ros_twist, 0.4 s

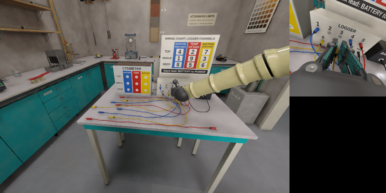R 913 -133 967, 94 4 -35, 5 -100 1, 12. Base. Camera 141 9 1318, 88 9 -47, 10 -99 0

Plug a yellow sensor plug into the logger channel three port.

twist: {linear: {x: 0.069, y: -0.003, z: 0.003}, angular: {x: 0.00, y: 0.00, z: 0.00}}
gripper: {position: 0.000}
cmd_vel: {linear: {x: 0.000, y: 0.000}, angular: {z: 0.000}}
